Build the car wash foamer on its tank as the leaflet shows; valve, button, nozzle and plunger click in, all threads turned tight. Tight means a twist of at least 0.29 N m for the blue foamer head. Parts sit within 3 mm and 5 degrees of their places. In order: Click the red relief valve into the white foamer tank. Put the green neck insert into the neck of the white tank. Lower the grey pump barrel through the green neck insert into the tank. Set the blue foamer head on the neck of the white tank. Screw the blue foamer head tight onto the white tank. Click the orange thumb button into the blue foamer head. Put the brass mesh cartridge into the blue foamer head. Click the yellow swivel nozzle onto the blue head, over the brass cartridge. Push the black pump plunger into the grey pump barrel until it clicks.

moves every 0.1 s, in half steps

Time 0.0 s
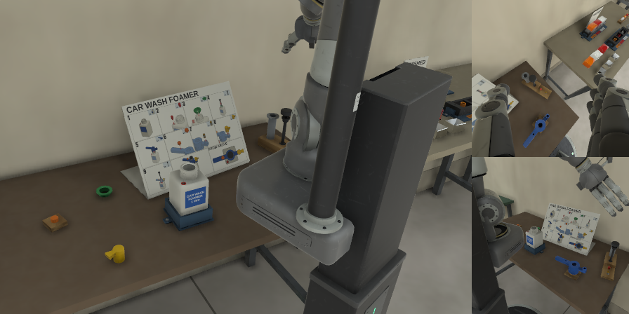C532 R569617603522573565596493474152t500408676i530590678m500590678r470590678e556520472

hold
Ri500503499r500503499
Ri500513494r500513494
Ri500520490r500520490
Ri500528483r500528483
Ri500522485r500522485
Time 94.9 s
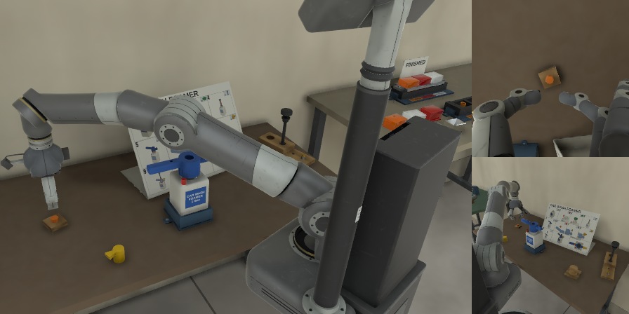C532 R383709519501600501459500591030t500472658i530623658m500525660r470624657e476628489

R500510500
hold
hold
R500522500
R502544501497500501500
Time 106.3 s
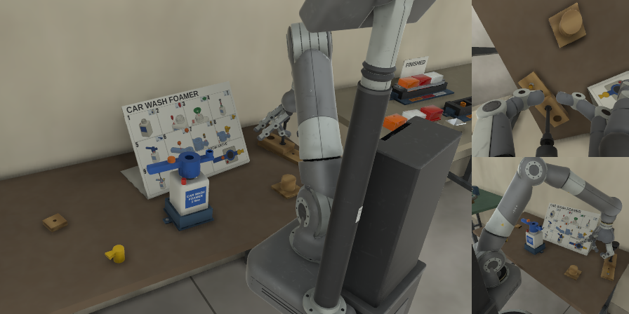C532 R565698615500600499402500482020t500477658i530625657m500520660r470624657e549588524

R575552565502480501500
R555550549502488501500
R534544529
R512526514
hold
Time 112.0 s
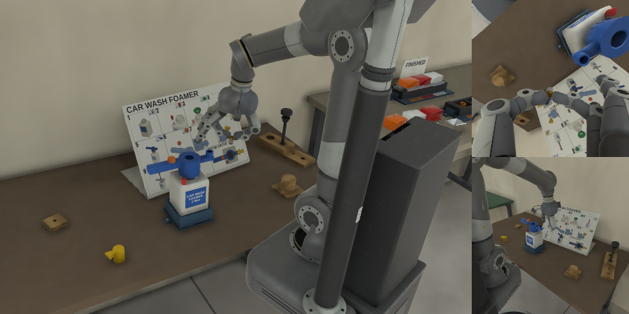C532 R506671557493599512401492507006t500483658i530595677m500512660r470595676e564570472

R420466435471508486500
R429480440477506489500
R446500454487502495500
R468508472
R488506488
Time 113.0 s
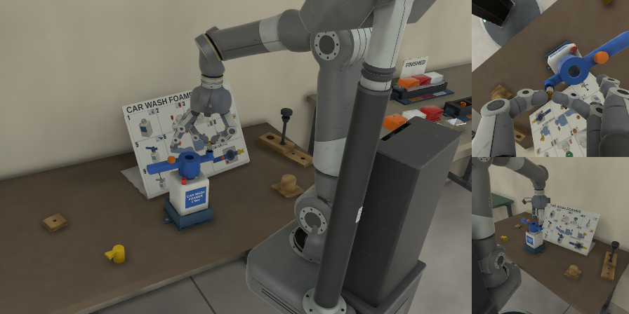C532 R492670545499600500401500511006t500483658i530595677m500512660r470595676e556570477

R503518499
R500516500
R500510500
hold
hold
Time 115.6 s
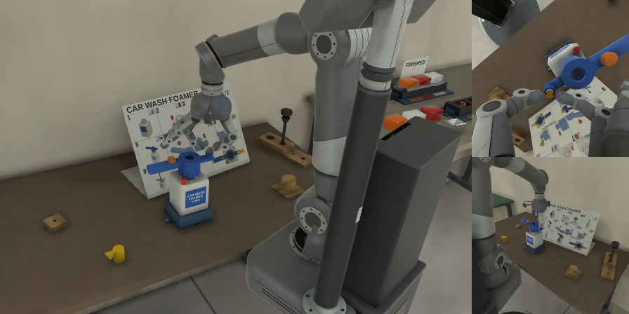C532 R492674545499600500401499511020t500477658i530624657m500521661r470624658e555571478

Rr500501499
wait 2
R495474492502500501500t500492500m500508500
R485452482505500503500m500509500
R464464455514502515500
R443492432520502526500
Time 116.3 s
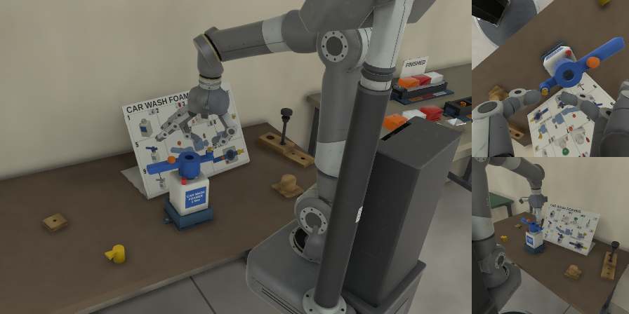C532 R487668540494600505401494511035t500470658i530625657m500528661r470624657e561570473

R435512420522500534500
R433524421520500537500t500499500
R432534423512500535500
R430542422505498531500
R428548421498498520500
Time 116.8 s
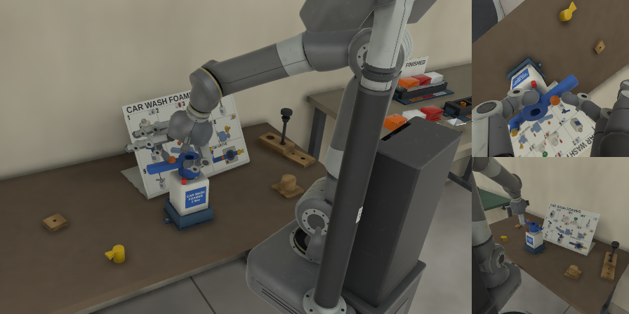C532 R468675519465592519407463509038t500468658i530625657m500530661r470624657e571570464

R430550422490498508500
R428552425487498495500
R427554427484498484500
R431556432483498474500
R436556439484500468500
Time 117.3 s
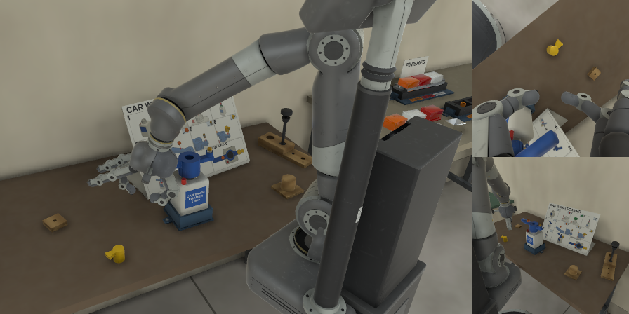C532 R449689498474596508404473512038t500468658i530625657m500530661r470624657e549571474

R440558444488500465500e365534537
R444562446491500464500e365544520
R458562457494500475500e394542510
R474556473497500489500
R491532488
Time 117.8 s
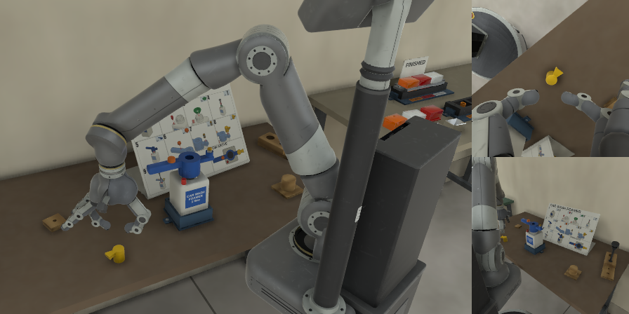C532 R436706486501600501401501513038t500468658i530625657m500530661r470624657e518581480

hold
R500498500
hold
hold
R500500500
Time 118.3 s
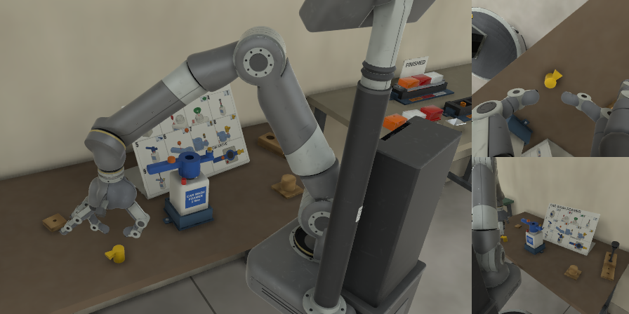C532 R436707485500600500401500513038t500468658i530625657m500530661r470624657e517582480

R500508500
R499530502500498500500
R500546504498496499500
R500548504
R500540500500498500500
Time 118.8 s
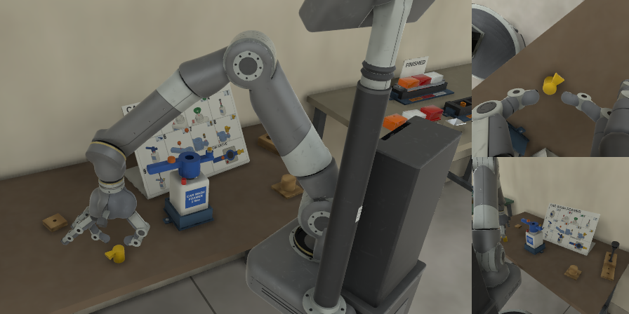C532 R436716486501600500401501511038t500468658i530625657m500530661r470624657e513585482

R501534498
R500524500
R502512501
hold
hold
hold
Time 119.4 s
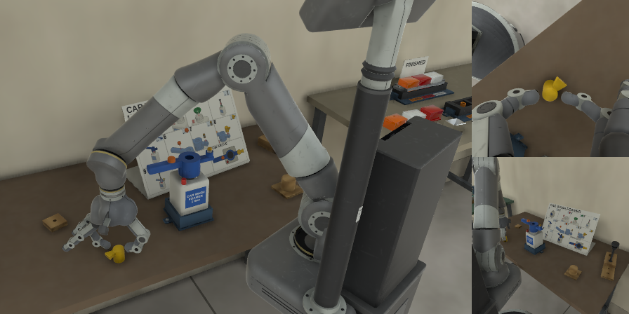C532 R436721486500600500401500511038t500468658i530625657m500530661r470624657e510586482

Rt500506500m500494500
R500500500
hold
Rt500503500m500494500
Rt500502500m500494500
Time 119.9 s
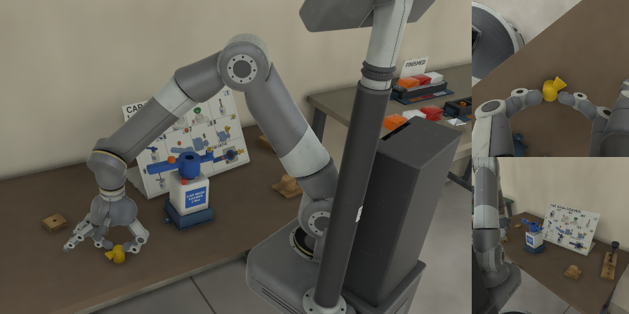C532 R436721486500600500401500511025t500474658i530625657m500522661r470624657e510587482

Rt500502500m500494500
Rt500503499m500494499
Rt500504499m500494499
Rt500501499m500497498
Rt500502498i500497503m500495497r500497503
Ri500495504r500496504
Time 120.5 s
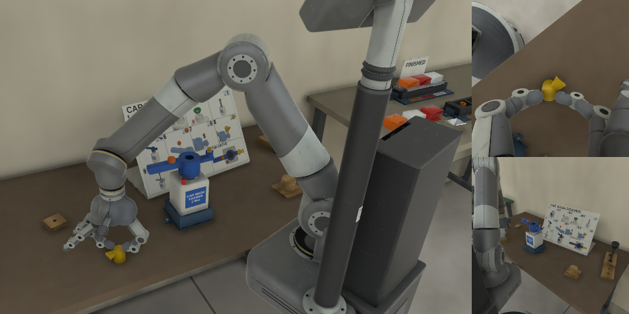C532 R436721486500600500401500511019t500475658i530624657m500518660r470624657e510586482

Rt500504498i500495505m500493497r500494505
Rt500505498i500495504r500492506
Rt500506498i500493505m500492497r500492506
Ri500493505r500492506
R500492500t500506497i500492505m500490496r500493505
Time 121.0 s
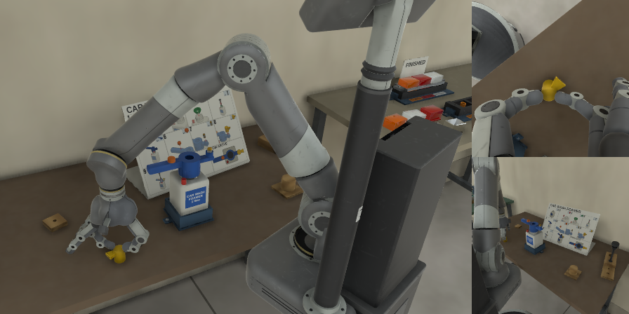C532 R436721486500600500401500511019t500475658i530615665m500518661r470614666e510586482

R500472500499502502500t500507497i500492505m500489495r500492505
R499450502500508504500t500508496i500492505m500488494r500493504
R502430504500516512500i500493504r500493504
R501420505501526519500t500509496i500493504m500487493r500493504
R504420509501536526500i500493504m500486493r500494503
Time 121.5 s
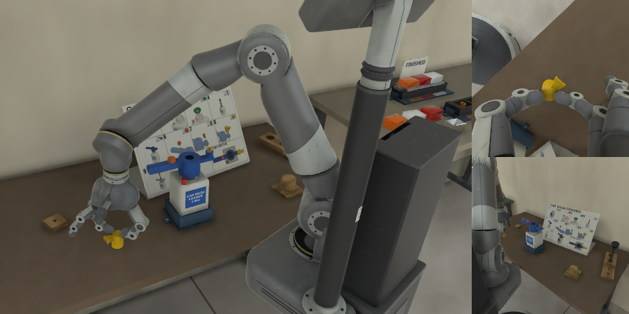C532 R436706487492600501403492523019t500475658i530604672m500518661r470603672e521579479

R502426513499542530500i500493504r500494503
R501430514496544530500
R499434518493544531500i500496502r500496502
R500438521492544530500
R498440522489544531500
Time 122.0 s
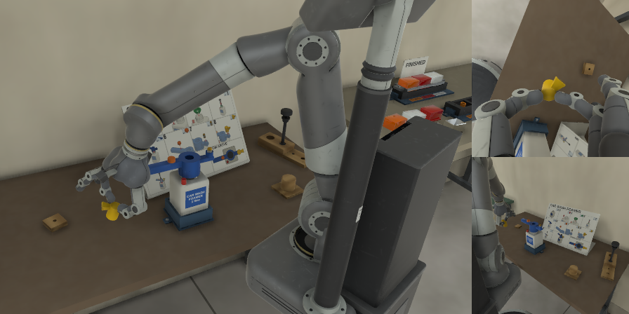C532 R435687491465593506427468561019t500475659i530596676m500517661r470596675e544572474

R496444526487544530500
R497446528486544529500
R496448530482544527500
R497448533481544524500
R497452537480544523500
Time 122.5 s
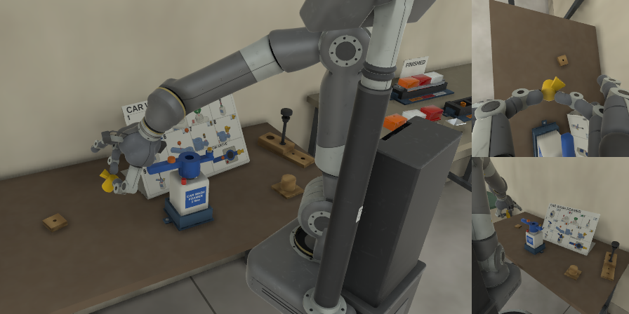C532 R434671499445583512469466589019t500475659i530596676m500517661r470596676e558570470

R496452539478546522500
R498452543475546518500
R500454544476544514500
R503456546475546511500
R509460547473546510500
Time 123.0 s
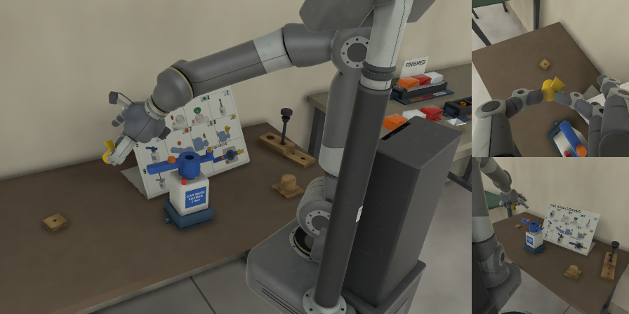C532 R434658511439577520515487598019t500475659i530596676m500517661r470596676e563570469

R516462549473546510500
R523466548473546510500
R532470544473546507500
R541476540474546505500
R547482539473546503500
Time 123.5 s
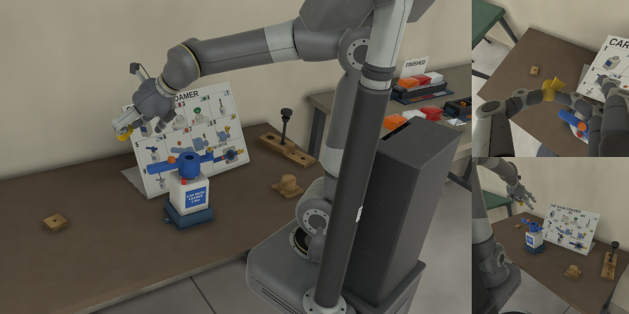C532 R441650524443578526556514581019t500475659i530596676m500517661r470596676e567570466

R550488534470546499500
R553494531471546494500
R554498530473546491500
R554502527472546488500
R555506525472546488500
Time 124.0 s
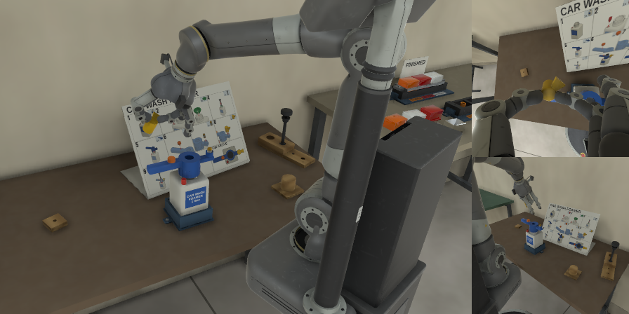C532 R456648532459588525586529542019t500475659i530596676m500517661r470596676e568570465

R558508524474544485500
R559510523473544482500
R557514522474544480500
R560518524474544480500
R562522525475544479500
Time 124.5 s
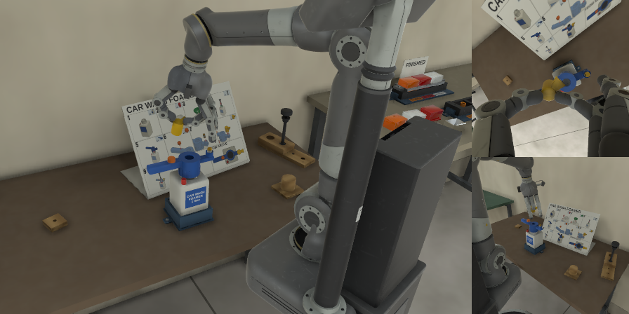C532 R473651538481597514598520495019t500475659i530596676m500517661r470596676e563570468

R565526524476544477500
R566532525478540478500
R565536524482532483500
R554542518490518489500
R540538512
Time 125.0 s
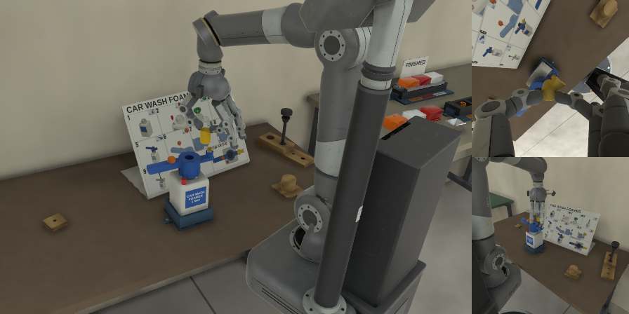C532 R491661544499600500592501462019t500475659i530596676m500517661r470596676e558570475

R519520504
R503504502501500498500
hold
hold
R498504499
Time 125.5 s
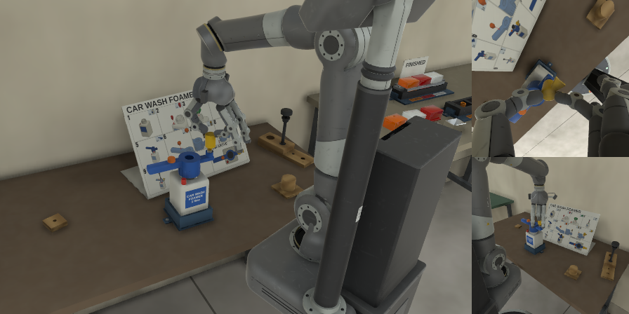C532 R493663545500600500592500462019t500475659i530596676m500517661r470596676e558570475

R496512500
R497518501
R500516500
R500510500
hold
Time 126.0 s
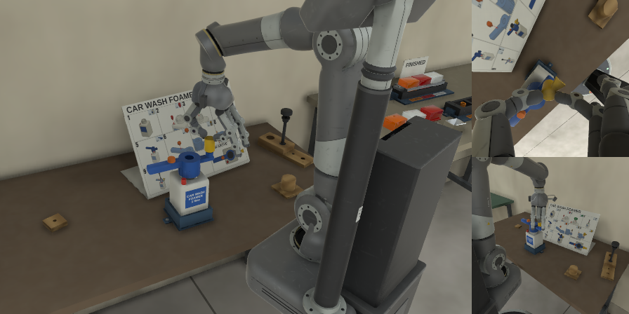C532 R492667545500600500592500462019t500475659i530596676m500517661r470596676e557570476

hold
hold
R502500501500500504500
R502502501499498506500
R504506500500498504500
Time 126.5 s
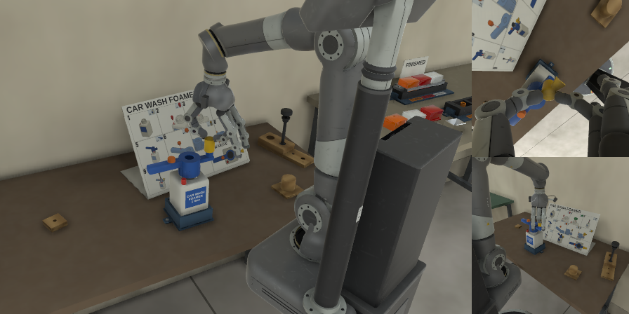C532 R493667545498600500593502462019t500475659i530596676m500517661r470596676e558570475

R503510499500500504500
R500508500
hold
hold
hold
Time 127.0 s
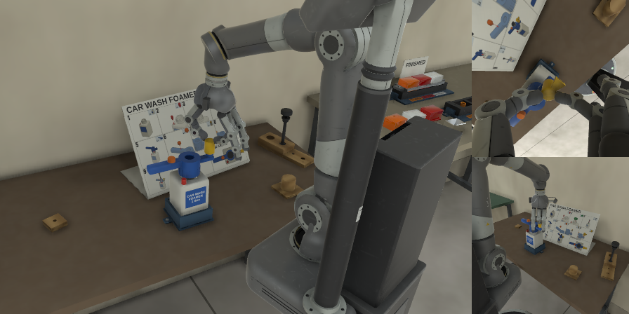C532 R493668545496600500592503462019t500475659i530596676m500517661r470596676e558570475

R500510500
R500520500
R500524500
R500528500
R501532498
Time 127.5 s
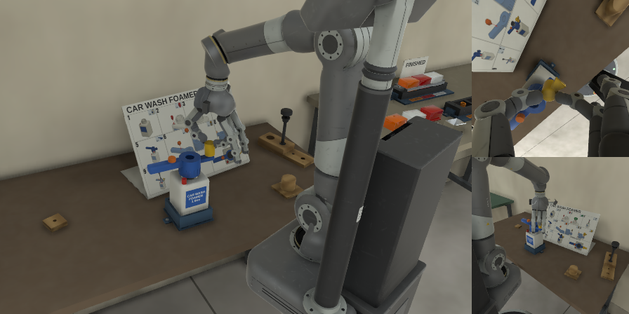C532 R493671545495600500592504462020t500475658i530596676m500518660r470596676e558570476

R501536498
R501528498
hold
hold
R500512496t500505499m500492498
R499502497t500500501m500499500
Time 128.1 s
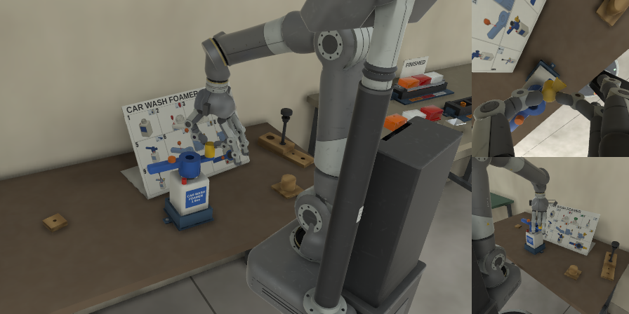C532 R493672545495600500592505462020t500475657i530596676m500519659r470596676e558570476

R501500498t500498500m500501500
Rt500497500m500503500
Rt500496500m500505500
R500498500t500496500
R500478500
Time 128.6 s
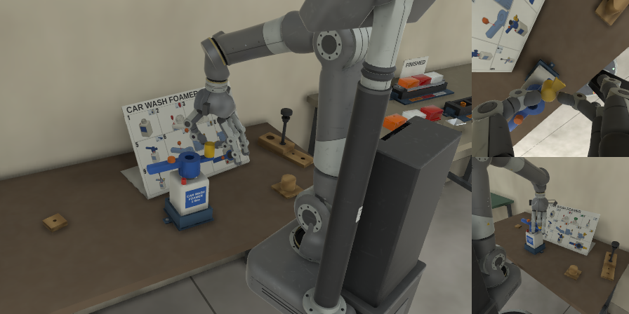C532 R493672545496600500592504462028t500471657i530596676m500523660r470596676e558570476

R500460500t500499500i500513493m500503500r500513493
R500454500t500501500i500519489m500503500r500519489
R498460499t500501501i500519488r500520488
R500478500i500516489r500517488
R500494500i500511491r500511491
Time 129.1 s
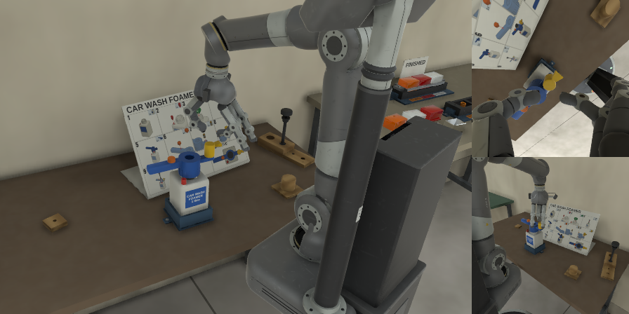C532 R493662545496600500592504462032t500471657i530614665m500526660r470615665e560570473

R500500500i500508494r500507494
hold
Ri500505496m500501501
Rt500493508i500499500m500508507r500496503
Rt500473519i500488509m500527518r500485511
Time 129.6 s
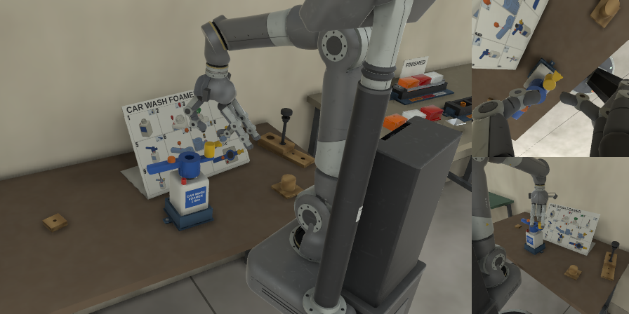C532 R493662545496600500592504462035t500470659i530623659m500528662r470623658e560570473

Rt500454520i500475516m500549519r500474517
Rt500446511i500472517m500554510r500472517
Rt500463502i500479511r500480511
Rt500477496m500518497
hold
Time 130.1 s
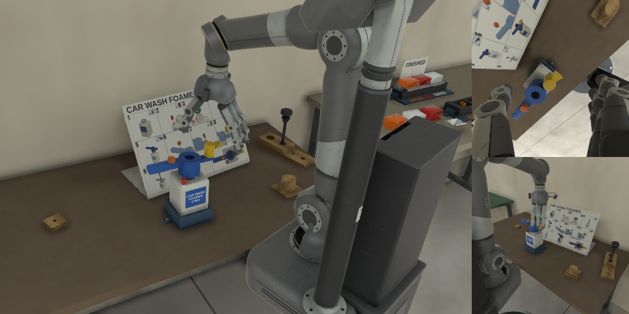C532 R493662545496600500592504462152t500413678i530592677m500589679r470592678e560570474

hold
R500490516499490506500t500502499i500495500m500496500r500495500
R499478534497478512500t500512500i500487500m500488500r500487500
R502468552497468517500i500488500m500488500
R506464564500464521500t500510500i500488500m500490500r500489500
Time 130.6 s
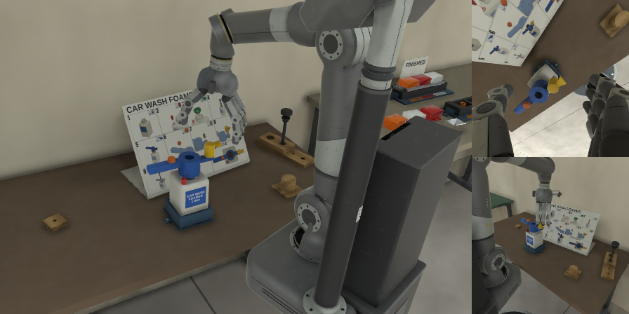C532 R493658551489599497597510476138t500418676i530580678m500580679r470580678e558570476

R510464573504462525500t500507500i500488500m500490500r500489500
R516468579507462527500t500506500i500488500m500489500r500489500
R523474583513466526500t500506500i500488500m500489500r500489500
R529480584517468526500t500506499i500488500m500489499r500489499
R535488586523472525500t500507499i500488500m500489500r500489500
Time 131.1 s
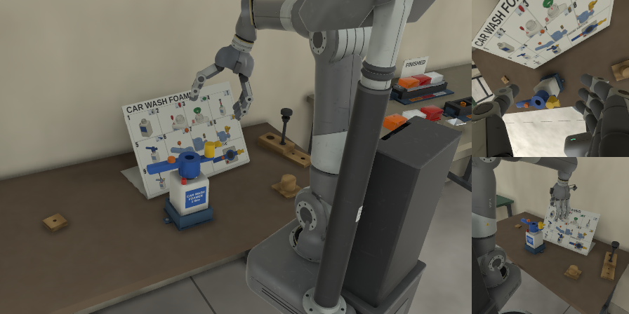C532 R497650573466594498593534512113t500428677i530562678m500564678r470564678e556571484

R542496587525474524500t500508499i500488500m500489500r500488500
R548504584527476521500t500509500i500488500m500488500r500488500
R556512582529480517500t500510500i500488500m500488500r500488500
R562520580531484514500t500511500i500495500m500489500r500489500
R567526576532488512500t500511500i500495500m500495500r500495500
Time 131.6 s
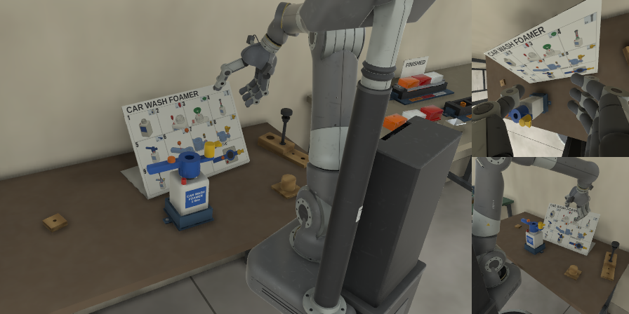C532 R511651597449585512581542541084t500440676i530546678m500547678r470546678e556573493

R570532571532490509500t500511500i500497500m500496500r500496500
R574536567533490508500t500510500
R576540563533492503500t500502500i500498500m500497500r500497500
R578542560532496500500t500513499i500492499m500491499r500492499
R582542553531498499500t500505500i500499500m500499500r500499500
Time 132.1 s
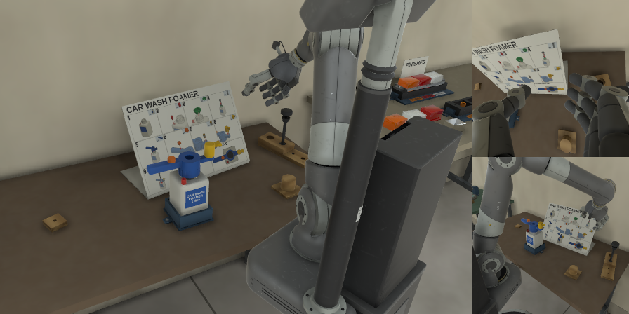C532 R531660616443576531574531560067t500451676i530541678m500541678r470541678e559575502

R586546548529498498500t500501500
R588548544530498497500t500500501r500504500
R587548542529500494500t500501500i500502500
R588546536527502490500t500501500
R584544531524502491500
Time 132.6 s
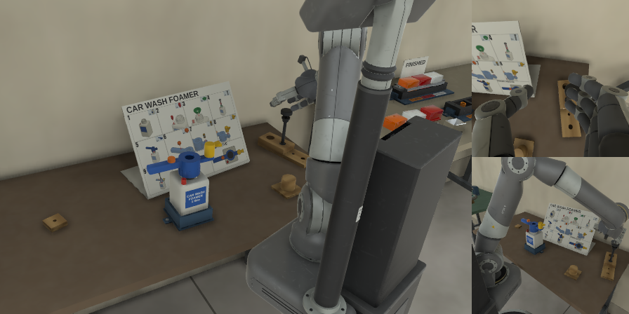C532 R556673629445568549574511567063t500455676i530542678m500542678r470542678e565579512

R568538522520502493500
R549528515513502494500
R526514506508502495500
hold
hold
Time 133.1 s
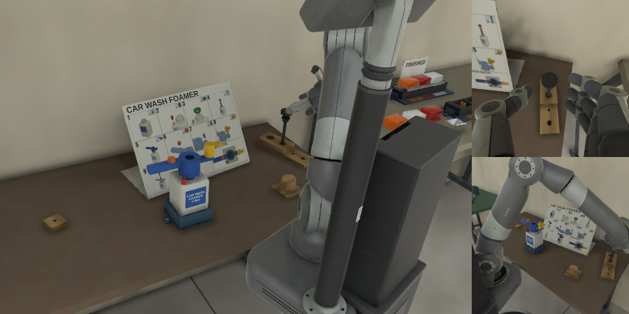C532 R568679633449564557574500567063t500455676i530542678m500542678r470543678e569582516

hold
hold
hold
R487514513
R475528527
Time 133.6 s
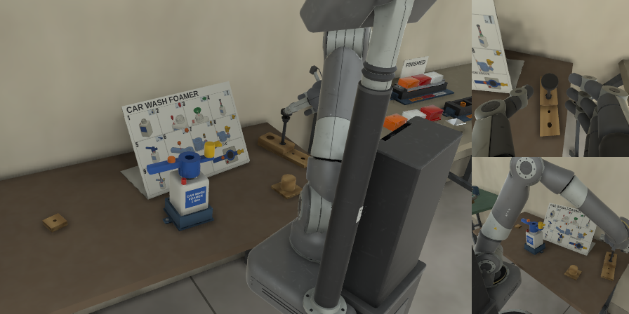C532 R565680635449564557575500567063t500455676i530542678m500542678r470543678e569582517

R471534529
R476528525
R481522521
R484518516
R490510508
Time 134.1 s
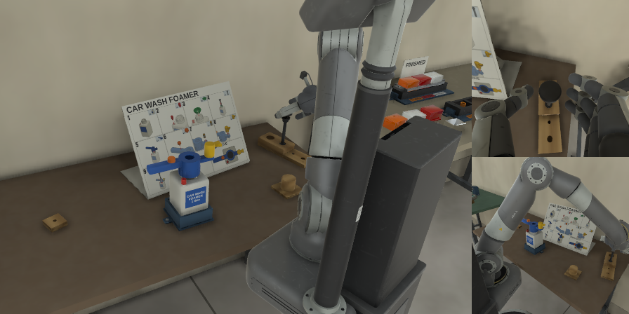C532 R560687641449564557575500567063t500455676i530542678m500542678r470543678e567587524

hold
hold
hold
Rt500514500m500487500
hold
Rm500487500
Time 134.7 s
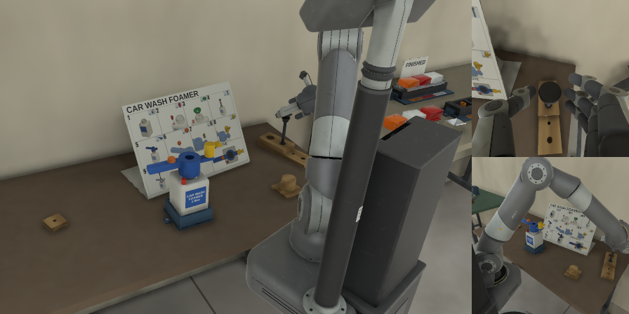C532 R560687641449564557575500567047t500463676i530542678m500534678r470543678e567587525

Rm500493500
Rt500504499m500495499
Rt500505499m500492499
Rt500507498m500490498
Rt500509498m500487497
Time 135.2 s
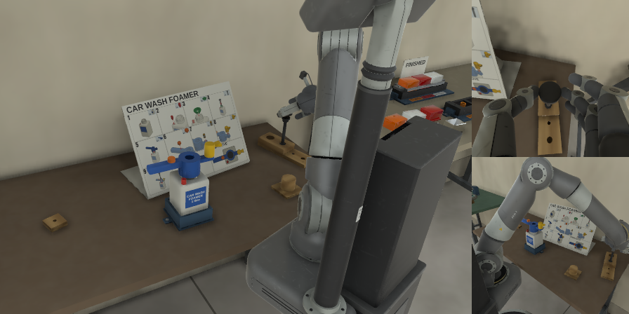C532 R560687641449564557575500567038t500468676i530542678m500529679r470543678e567587525

Rt500510498m500485496
Rt500511498m500484495
Rt500512497m500482494
hold
R500498500
R500486500
R501468498
R499452495
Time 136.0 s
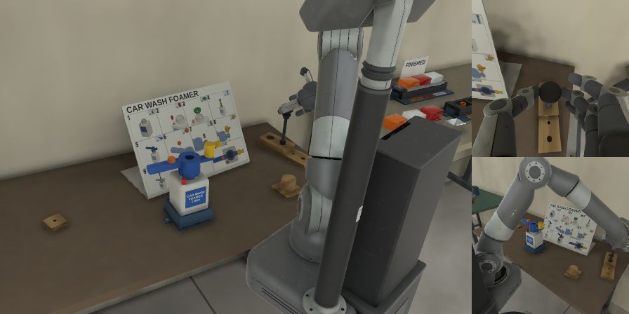C532 R560683641449564557575500566037t500469676i530542678m500529679r470543678e567586523

R489442487
R467440462499494497500
R446442434496488495500
R438442420495482492500
R438442420494476490500
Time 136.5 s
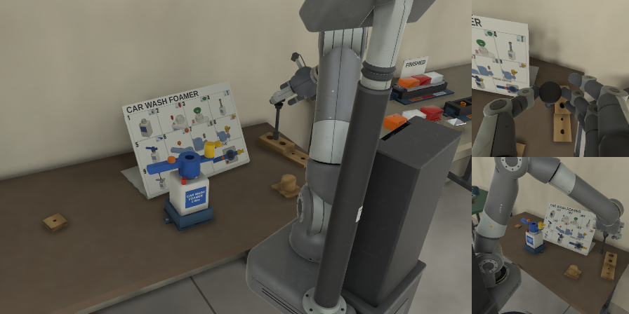C532 R548666626447568551568498574037t500469676i530542678m500529679r470543678e564577507

R439442422493472491500
R437444421493468491500
R437444421493466491500
R437444421492466493500
R439446422493464496500
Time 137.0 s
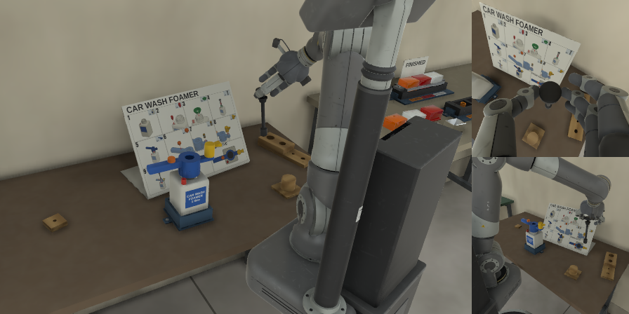C532 R531651604440574531543498590037t500469676i530542678m500529679r470543678e563572489

R439448422493462496500
R438450424494462499500
R436450423495462501500
R437450421496462502500
R437452421495462504500
